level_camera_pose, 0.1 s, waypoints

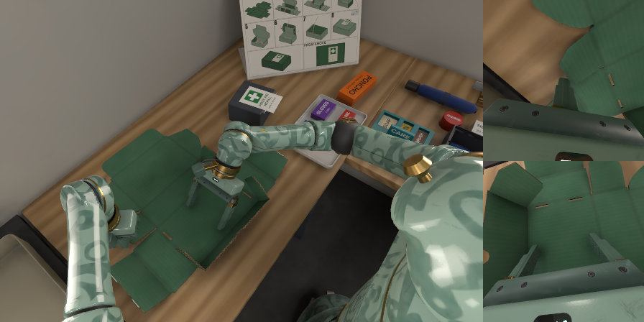R -108 706 328, -40 76 -52, -79 0 61, 96. L -298 693 246, -2 100 -4, 100 2 7, 0. Base. Camera 724, -2 82 57, 100 2 0
R473676332460576448421500561096 L426673312498600496600502507000 B500500500

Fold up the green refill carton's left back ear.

R473679332461577449421499561096 L429666316497600496600503507000 B500500499
